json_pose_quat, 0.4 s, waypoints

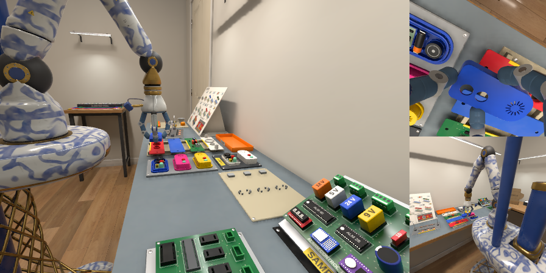R 382 73 88, 1 2 -100, 1 100 2, 47, tips 0 -31 146, 28 16 146, -28 15 146. Base. Camera 401 -608 265, 23 94 -26, 97 -23 2
{"arm": {"position": [0.382, 0.073, 0.088], "rotation": [0.005, 0.006, 1.000, 0.008], "gripper": 0.047, "thumb": [0.000, -0.031, 0.146], "index": [0.028, 0.016, 0.146], "middle": [-0.028, 0.015, 0.146]}, "base": [0.000, 0.000, 0.000]}

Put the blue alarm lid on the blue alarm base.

{"arm": {"position": [0.393, -0.020, 0.074], "rotation": [0.006, 0.004, 1.000, 0.003], "gripper": 0.033, "thumb": [0.000, -0.024, 0.143], "index": [0.017, 0.010, 0.142], "middle": [-0.016, 0.011, 0.143]}}
